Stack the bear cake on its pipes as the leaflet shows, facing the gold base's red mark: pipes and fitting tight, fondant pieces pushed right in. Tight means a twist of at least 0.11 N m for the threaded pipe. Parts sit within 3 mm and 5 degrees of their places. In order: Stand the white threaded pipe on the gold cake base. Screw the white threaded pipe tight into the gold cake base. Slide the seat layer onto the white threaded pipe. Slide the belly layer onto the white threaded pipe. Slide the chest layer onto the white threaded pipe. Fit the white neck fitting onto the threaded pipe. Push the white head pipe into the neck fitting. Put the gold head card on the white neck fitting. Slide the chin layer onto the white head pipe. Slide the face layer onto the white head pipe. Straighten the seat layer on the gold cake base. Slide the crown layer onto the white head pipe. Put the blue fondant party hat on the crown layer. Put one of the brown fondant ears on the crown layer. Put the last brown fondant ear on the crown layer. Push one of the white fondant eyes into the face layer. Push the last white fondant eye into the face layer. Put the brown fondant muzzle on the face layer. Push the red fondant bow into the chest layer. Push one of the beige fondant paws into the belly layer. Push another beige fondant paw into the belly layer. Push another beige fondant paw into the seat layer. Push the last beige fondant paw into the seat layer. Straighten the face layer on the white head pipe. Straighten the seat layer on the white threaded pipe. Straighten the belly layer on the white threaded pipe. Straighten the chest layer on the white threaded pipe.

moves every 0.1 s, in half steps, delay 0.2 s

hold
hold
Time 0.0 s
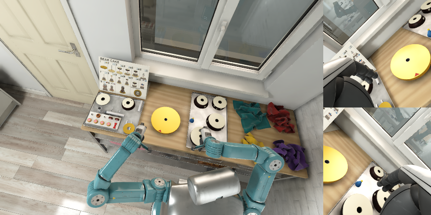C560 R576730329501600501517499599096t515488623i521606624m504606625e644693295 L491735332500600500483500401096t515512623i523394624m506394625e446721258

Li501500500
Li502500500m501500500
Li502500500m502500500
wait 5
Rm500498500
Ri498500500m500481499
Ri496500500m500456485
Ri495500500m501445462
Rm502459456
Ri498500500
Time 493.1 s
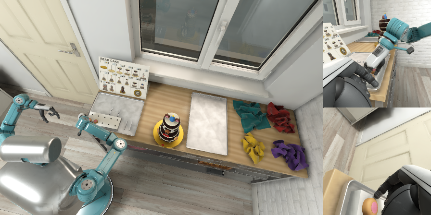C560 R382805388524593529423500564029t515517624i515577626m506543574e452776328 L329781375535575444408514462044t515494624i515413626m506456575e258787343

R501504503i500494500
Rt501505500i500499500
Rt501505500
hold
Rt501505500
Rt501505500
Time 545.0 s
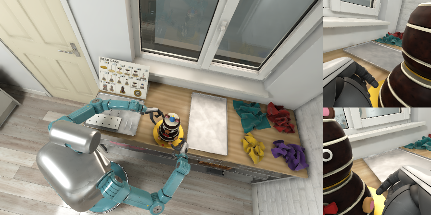C560 R549783340453564561579499562043t515508624i515587625m506544574e515791245 L517786382552564444427500432042t515492624i515413625m506457575e403774402

R459514419 L409440434498468499500
R476514453 L419446441498472499500
R490510480 L440462455499478502500e523482495
L462476469501486503500
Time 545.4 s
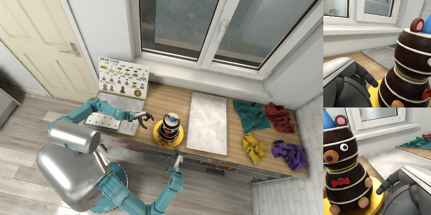C560 R537781317454564561579499561043t515507624i515587625m506544574e502796230 L496771368566563459447501415043t515493624i515413625m506457575e399775405

R500502500 L483490483501494503500
hold
hold
hold
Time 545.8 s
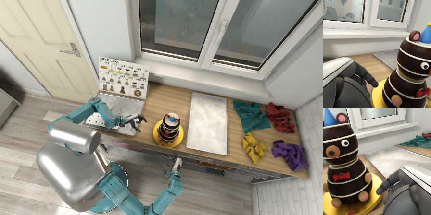C560 R537782316453564561579499562043t515507624i515587625m506544574e501797229 L489767363569564466455501411043t515493624i515413625m506457575e402772404

hold
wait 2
R507500515500496500500t500505500i500495500 L517508510t500495500i500504500
R518500534500492500500t500506500i500494500 L539518522500504500500t500494500i500505500
R533500563500486500500t500506500i500494500 L569534539500508500500t500494500i500505500
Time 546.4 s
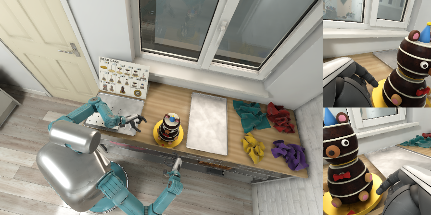C560 R537782316453564560579499562043t515507624i515587625m506544574e501797229 L489767363569564466455501411043t515493624i515413625m506457575e402772404

R544500586500482500500t500503500 L595544555500510500500t500501500i500501500e507506492
R553498602500478500500t501506500i501494500m500500497e572464589 L607550562500510500500t500497500i500504500m500500499e519500488
R558500610502476501500t500499500i500499500m500499500e564470618 L604550560501510498500t500499500i500502500m500499500e528498482
R556500609502478501500t500503500i500496500m500500499e551470631 L575538546501508498500t500498500i500503500
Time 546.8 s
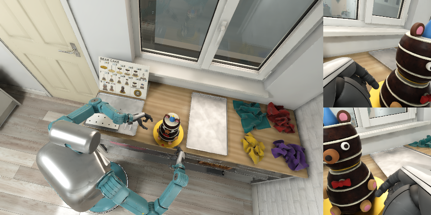C560 R542782328447564555572500569034t515513624i515581625m506544574e512791237 L503774370566564462450500413035t515488624i515418625m506457575e403774403

R548498598501480498500t500499500i500502500m500500502 L542518526t500494500i500507500m500500498
R531498573501484498500 L517506510t500499500i500502500m500501500
R521500548501490498500m500500501 L506502502500500500500i500499500
R510500525 Lm500500501
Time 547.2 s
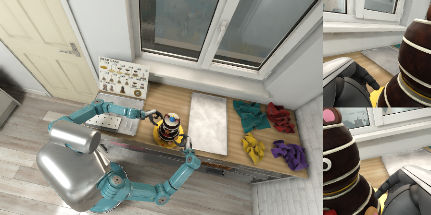C560 R554782350438564545559500581030t515515624i515577625m506543573e523783263 L519781380564564458445500416032t515486624i515422625m506456574e407773400

hold
hold
R502500501500500500500
R502500501
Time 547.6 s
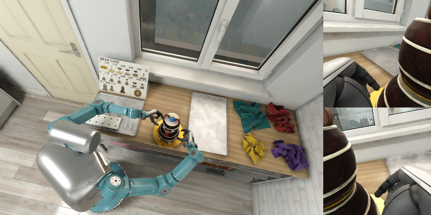C560 R556781356436564542555500584032t515515624i515579625m506543574e525780271 L520782380564564458445500416031t515485624i515421625m506457574e408773399

hold
hold
R490502503 L508502496500502500500
R482506508500502500500 L515506493
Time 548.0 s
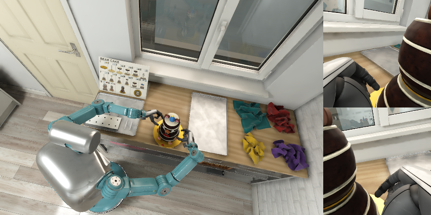C560 R556781356436564542555500584032t515515624i515579625m506543574e525780272 L520782380564564458445500416032t515485624i515421625m506457574e408773399

R481508510 L519506490
R481504510 L517504489
R487502508 L513502492
R492500506 L509500493
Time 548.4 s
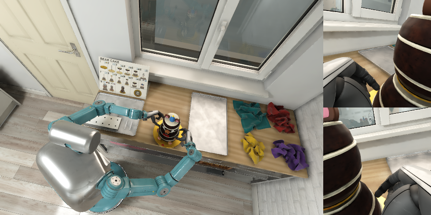C560 R553782358437564543556500583032t515515624i515579625m506543574e524782271 L523783378564564458445500417032t515485624i515421625m506457574e410773398

R496500505 L506500496
R499500504500498500500 L503500497500498500500
R501500504500496500500 L501500496
R501500503500496500500 L499502496500496500500
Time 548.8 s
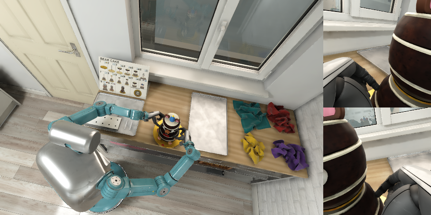C560 R552783359436564543556500583032t515515624i515580625m506543574e524783271 L524783377564564458445500417032t515486624i515421625m506457574e412773396

R503500499i500499501 L496502499
R506502494 L493500502
R508500494 L492500506
R508500496 L494500506
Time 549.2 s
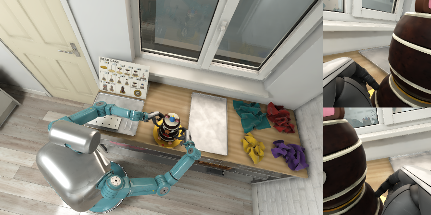C560 R552783359436564541554500584033t515514624i515580626m506543574e524782272 L524783377565564459447500415033t515486624i515420625m506457574e412773396

R505500498 L496500505
hold
hold
hold
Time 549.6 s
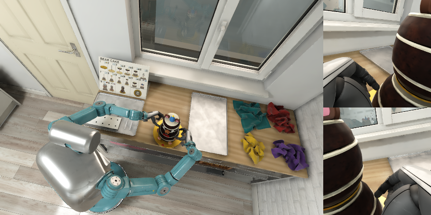C560 R553783358436564541554500584032t515514624i515579626m506543574e524782272 L523783378565564459447500415032t515486624i515421626m506457574e411774397

R498500499500502500500 L502500501500502500500
R496500501500504500500 L504500499500504500500
R493500502500504500500 L504498499501506498500
R493500502500504500500 L507498498
R492500504 L508500496500502500500
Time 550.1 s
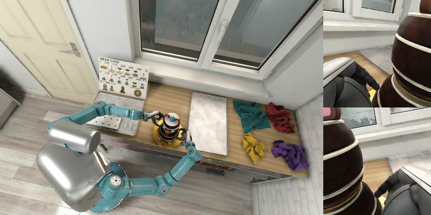C560 R553783358436564543555499583032t515514624i515579626m506543574e524782271 L523783378564564458445501417032t515486624i515421626m506457574e411773397

R494500504 L508500494
R496500505500496500500 L504500495500496500500
R498500506500494500500i500500499 L503500492498494499500
R498502506500492500500 L501502492498494499500
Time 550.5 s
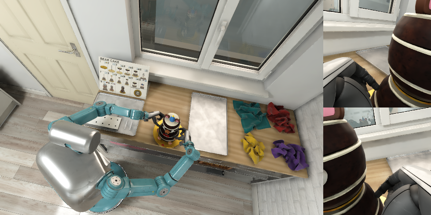C560 R552782359437564543556499583033t515514624i515580626m506543574e524783271 L525782377564564458445501417033t515486624i515420625m506457574e412773396

R501502504 L500502494500494500500
R504502501500496500500 L496502499
R508500496i500499500 L493502502
R510500495 L490502505
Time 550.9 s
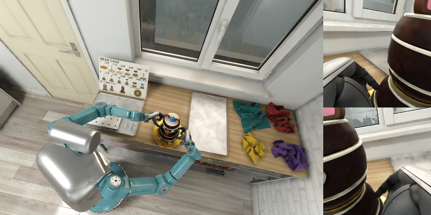C560 R552783360435564541553499585033t515514624i515580625m506543574e524782273 L524782376566564460448501415033t515486624i515420625m506457574e412774395

R508500494 L492500506
R505500498 L494500504
R503500499
hold
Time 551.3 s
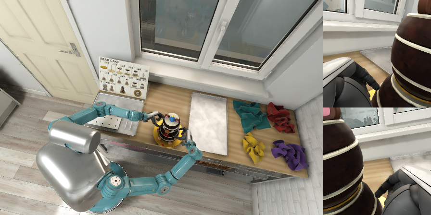C560 R554783359435564540552499585032t515514624i515579625m506543574e524781273 L523783377566564460448501415032t515486624i515421626m506457574e411775396

hold
R499500497500504500500 L504500501500504500500
R495500496500506500500 L505500504500508500500
R491500497500508500500 L506498502500508500500
R489500500500508500500 L508498501500506500500
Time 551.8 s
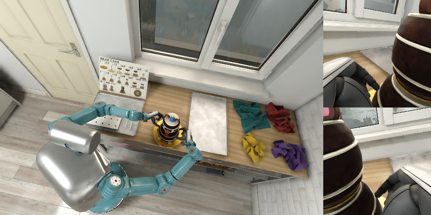C560 R553783359435564541553499585032t515514624i515579625m506543574e524781273 L523783377565564460447501415032t515486624i515421626m506457574e411774396

R490500503 L510500497500504500500
R492500506 L510500495e507492498
R495500507500498500500 L506500494500498500500
R495502507499494502500 L505500491500494500500
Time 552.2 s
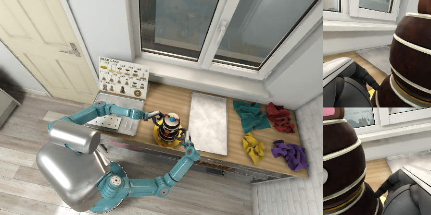C560 R552783359438565544557499582032t515514624i515579625m506543574e523783270 L524783377563564457443501418032t515486624i515421626m506457574e411773396

R497502508499492502500 L503502491500494500500
R497502508500490500500i501499501 L501502490500494500500
R497502508500492500500 L501502492500494500500i501501500
R498502506500494500500i501498501 L500502494498494499500
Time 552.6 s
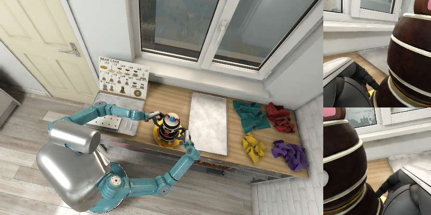C560 R551782359436564542555500583034t515513624i514580625m506543574e524783272 L525782377565564459446501416034t514487624i515420625m506457574e413773395

R502502501t501504500i501496500 L495504496t502498501i501502500
R508502496t501508499i501492499m500500497 L491502501500500500500
R511502493t501508500i501492499 L490502505t501494500i500505500m500500499
R511500493t500505500m500500497 L489500507t500490499i500509499m500500497
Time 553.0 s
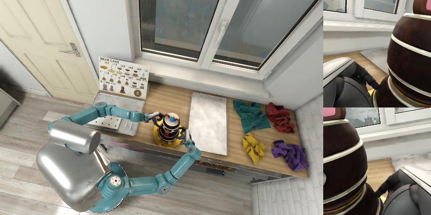C560 R552783360435564540552500586032t515515624i515579626m506543574e524781274 L524783376566564461449500414033t515486625i515420625m506457574e412774395

Rt499495500i499505500m500500502 Lt500501500i500499500m500500501
Rt499494500 Lm500500501
Lt500506500
hold
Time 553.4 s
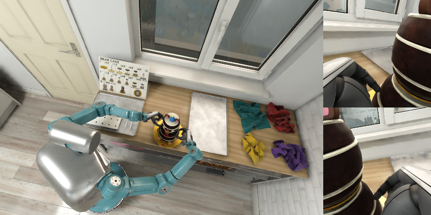C560 R554783359435564540551500586027t515518624i515576625m506543573e525781274 L522783377566564461449500414026t515481625i515424625m506457573e411774396

R501498498 L498500499
R504494495 L493494502
R508486490t500497500i500503500 L487486502t500502500i500498500
R508480471t500492500i500508500 L469476493t500508500i500492500
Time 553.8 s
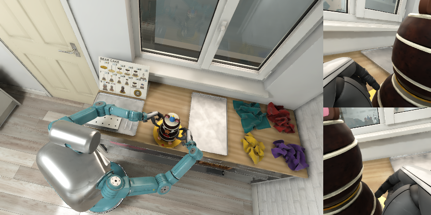C560 R554782359435564540551500586031t515515624i515579625m506543574e525780274 L522783377566564461449500414032t515485624i515421625m506457574e411774396

R507476450 L448472479e475496523
R499476425 L427470459e469500523
R492478408 L414470444e470504519
R488480396 L411474439e476506515
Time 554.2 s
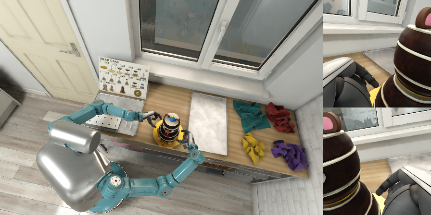C560 R555778351435565540552499586042t515508624i515586625m506543574e526779270 L514778374566564461449501414042t515492624i515414626m506457574e407774399

R488480396 L422480445e486504510
R489482405 L448486462e492500506
R488484415 L471492479
R492488433 L488498492
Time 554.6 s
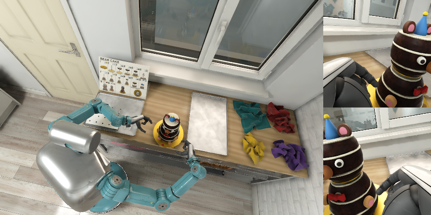C560 R553774329435565540552499585043t515507624i515587625m506543574e524780253 L497772363567564461449501414043t515493624i515413625m506457574e402775403

R495492456
R499496478 L500500500
R500498494
hold
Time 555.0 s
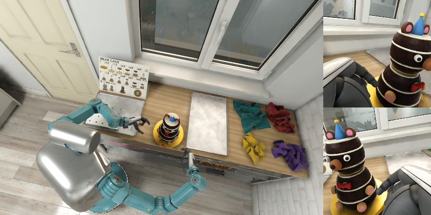C560 R552771316435564540552499585043t515507624i515587625m506543574e521779242 L494772361566564461449501414043t515493624i515413625m506457574e402775403

hold
hold
hold
hold
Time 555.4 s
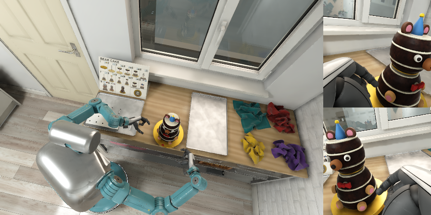C560 R552771316435564540552500586043t515507624i515587625m506543574e521779241 L494771361566564461449501414043t515493624i515413625m506457574e402775403

hold
hold
hold
hold
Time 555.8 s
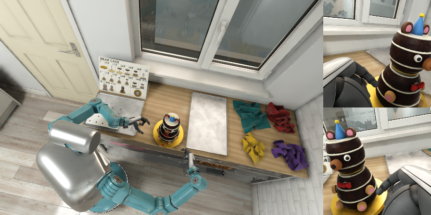C560 R552771316435564540552500586043t515507624i515587625m506543574e521779241 L494771361566564461449501414043t515493624i515413625m506457574e402775403

done
